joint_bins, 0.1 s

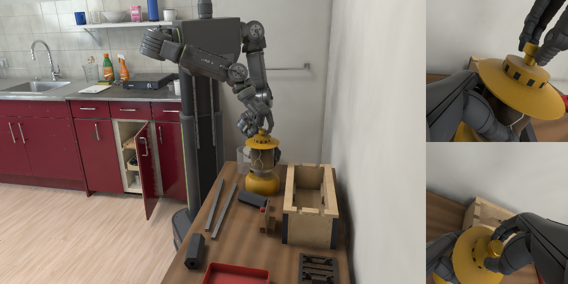R joints 95 20 -115 88 63 -43 58, 584 -1 223, -2 -1 -100, 89 46 -2, 30, tips 12 20 104, 20 61 105, 5 64 106, -9 35 47, -18 35 43. L joints 14 4 -40 85 137 46 -47, 586 4 120, 67 -57 -47, -65 -76 -1, 75, tips 13 4 104, 18 -83 105, 4 -83 105, -10 -81 102, -24 -79 90. Torso joints 815. Base. Camera 1563 -507 624, -88 30 -37, 34 94 -5

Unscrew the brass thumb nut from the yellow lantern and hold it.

126 116 130 120 131 98 165 89 128 128 128 128 128 128 128 128 128 128 128 128 128 128 128 128 128 128 128 128 128 128 188 128 128 128 128 128 128 128 128 128 128 128 128 128 128 128 128 128 128 128
